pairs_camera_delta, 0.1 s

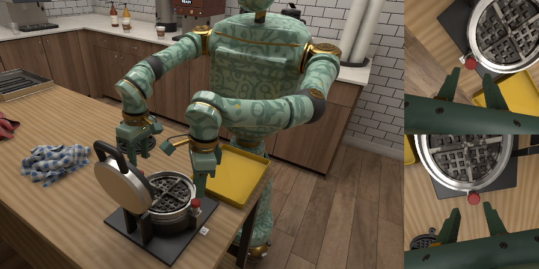R -183 69 736, -6 87 50, -47 41 -78, 40. L -9 132 645, -8 86 50, -16 -51 84, 40. Base. Camera 604, 4 -85 -53

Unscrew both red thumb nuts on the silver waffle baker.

R: position x=-3 y=+17 z=+3 rotation rx=+2.0 ry=+3.6 rz=+0.5 | L: position x=-5 y=+16 z=+5 rotation rx=+1.1 ry=+2.3 rz=-1.6 | base forward=+0 left=+0 turn_left=+0.0
